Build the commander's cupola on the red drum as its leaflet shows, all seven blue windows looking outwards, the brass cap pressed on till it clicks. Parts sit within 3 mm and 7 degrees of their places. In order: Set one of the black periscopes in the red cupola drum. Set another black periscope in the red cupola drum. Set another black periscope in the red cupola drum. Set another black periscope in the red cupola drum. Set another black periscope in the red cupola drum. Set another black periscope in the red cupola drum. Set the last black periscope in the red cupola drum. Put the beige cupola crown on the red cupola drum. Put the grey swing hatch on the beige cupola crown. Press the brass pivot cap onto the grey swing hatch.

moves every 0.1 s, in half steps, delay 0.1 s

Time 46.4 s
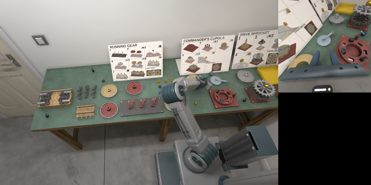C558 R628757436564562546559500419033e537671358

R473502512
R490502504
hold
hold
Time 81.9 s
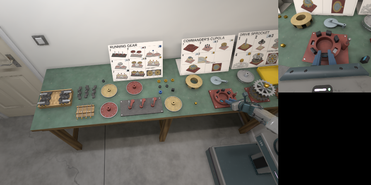C558 R657768402477567570595500531021e658668298

hold
hold
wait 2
R500478500
R491458503500496500500
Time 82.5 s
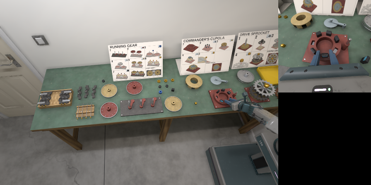C558 R657768402477567570595500531030e658668298

R457456513501486501500
R420468527504474501500
R400482535506466500500
R397490535504462501500
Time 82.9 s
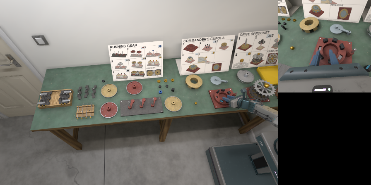C558 R648760405469566568591500541030e664662300

R397496535504462504500
R396498533504462504500
R395502532504462504500
R396504533504464504500
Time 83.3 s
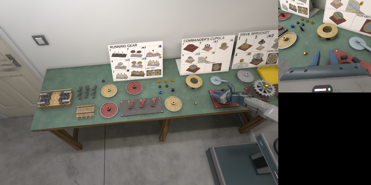C558 R625759413450564559576500565030e660664311

R396508533504462504500
R396510531504462507500
R399512531504462507500
R399514531503462506500
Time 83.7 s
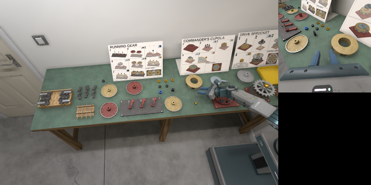C558 R602760420433560545555500583030e654672324

R402516528501464504500
R409518527501466504500
R427514520500472506500
R450510515500480506500
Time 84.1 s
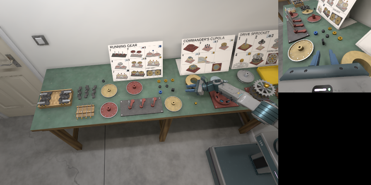C558 R581763426422557526531500595030e649685338

R476506507
R493502501
hold
R500500500
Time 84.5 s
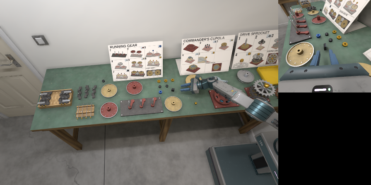C558 R574765428419555519523500597030e648690344

hold
hold
hold
R482504504500498500496
R462510509
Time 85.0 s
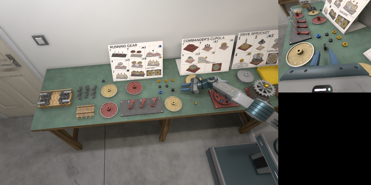C558 R574765428419555519523500597030e648690344

R449518513
R446520513501500501500
R454520513
R466522511
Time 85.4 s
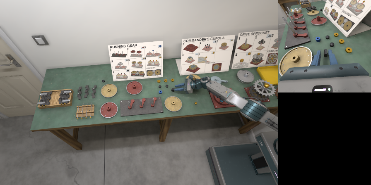C558 R563769431418555518522500598026e645698347

R477524505
R489526503
R496516501
hold
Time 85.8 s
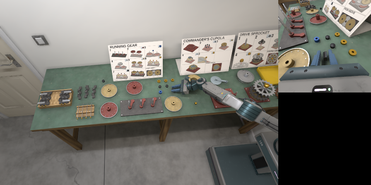C558 R559774432418555518522500598026e644705350

hold
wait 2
R500500500500498500474
hold
R500500500
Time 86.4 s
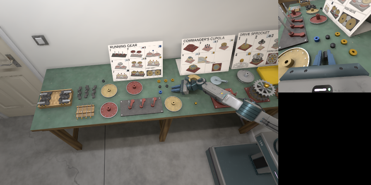C558 R559774432418554518521500598012e644705350

hold
hold
hold
R500474500500502500500
R506450500500504500500
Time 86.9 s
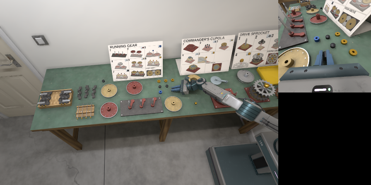C558 R559774432418555518521500598011e644705351

R533446494499514496500
R560456490497528491500
R574470487497536491500
R579482487497538491500
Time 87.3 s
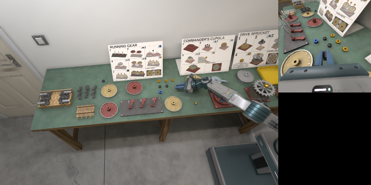C558 R567763431423557529535500594011e646694343

R582488487496538490500e510448435
R582488485495538491500
R582490485496538493500
R584492486497538494500
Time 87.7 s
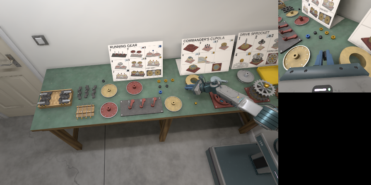C558 R585760428437562547560500580011e648682329

R582492485497540497500
R582492485497540497500
R585492485497540497500
R585494485499540499500
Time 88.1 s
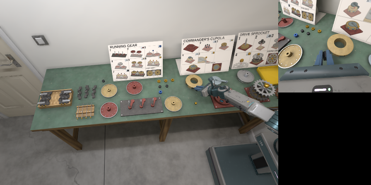C558 R603758424455565561580500560011e653673319

R585496482499538499500
R585496482501540499500
R587496483501540499500
R584496483503540500500
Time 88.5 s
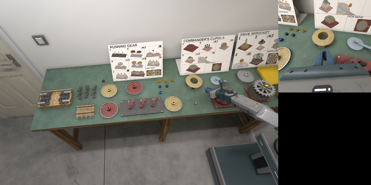C558 R621757420474565571594500534011e656668310

R584498483504540501500
R585500482506538500500
R584500480506538500500
R584500480507538499500
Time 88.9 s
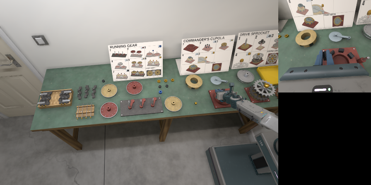C558 R640756416495563578600500506011e658668302

R582502482509538497500
R582504482510538499500
R578510480510536499500
R570516483509532497500
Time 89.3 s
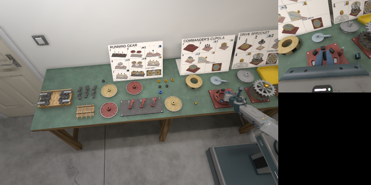C558 R658757412518558580598500478011e656671295

R545528490506522497500
R521536496501510499500
R507524499500504500500
R501508499
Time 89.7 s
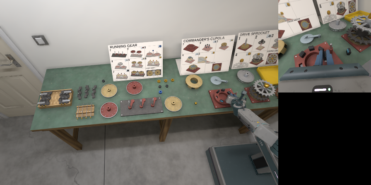C558 R666763410530554579594500465011e651679292

hold
hold
hold
R501502501
R503506500
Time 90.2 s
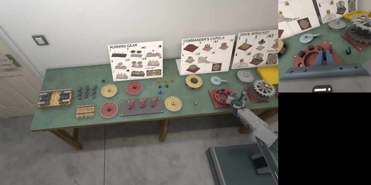C558 R667763410530555578594500465011e650679293

R503508500
R501508501
R501508501
R500506500
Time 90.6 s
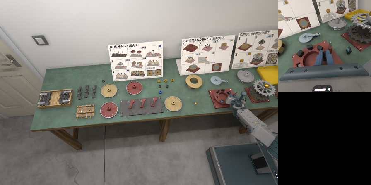C558 R667765410530555578594500465011e649681293

R500506500
R500506500
R500506500
R500508500
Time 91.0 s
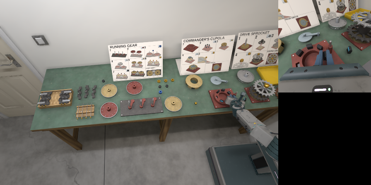C558 R667767410530555578594500465011e648682293

R500508500
R500508500
R500508500
R500508500
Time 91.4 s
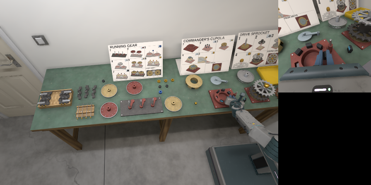C558 R667768410530555578594500465011e647684293

hold
hold
R500500500
hold
